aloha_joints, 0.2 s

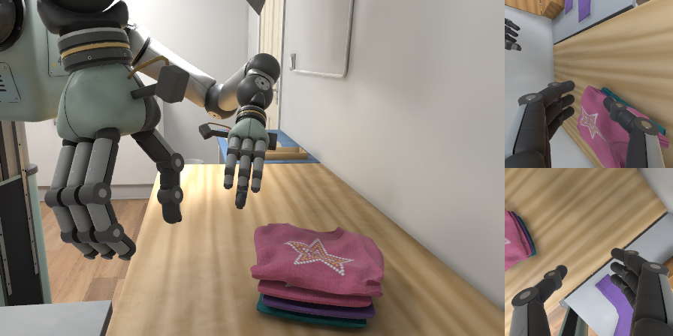R joints 155 77 -144 131 -84 1 -110, 426 -414 245, 24 -9 -97, -37 -93 -1, 66, tips 0 -43 145, 23 42 147, 0 41 146, -23 42 147. L joints 52 25 -54 106 -67 -9 68, 476 -105 177, 1 -76 -65, -14 64 -75, 44, tips 0 32 145, 23 -30 147, 0 -30 147, -23 -30 147. Torso joints 750. Base. Camera 573 -744 398, -12 96 -27, 99 13 3
[0.913, 0.443, -0.950, 1.856, -1.177, -0.160, 1.194, 0.35, 0.000, 0.032, 0.145, 0.023, -0.030, 0.147, 0.000, -0.030, 0.147, -0.023, -0.030, 0.147, 2.700, 1.347, -2.519, 2.286, -1.465, 0.017, -1.920, 0.53, 0.000, -0.043, 0.145, 0.023, 0.042, 0.147, 0.000, 0.041, 0.146, -0.023, 0.042, 0.147, 0.750, 0.000, 0.000, 0.000]

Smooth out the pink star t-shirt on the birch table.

[0.785, 0.525, -0.834, 1.890, -1.169, -0.188, 1.107, 0.35, 0.000, 0.031, 0.145, 0.023, -0.030, 0.147, 0.000, -0.030, 0.147, -0.023, -0.030, 0.147, 2.700, 1.346, -2.519, 2.286, -1.465, 0.017, -1.919, 0.53, 0.000, -0.043, 0.145, 0.023, 0.042, 0.147, 0.000, 0.041, 0.146, -0.023, 0.042, 0.147, 0.749, 0.000, 0.000, 0.000]
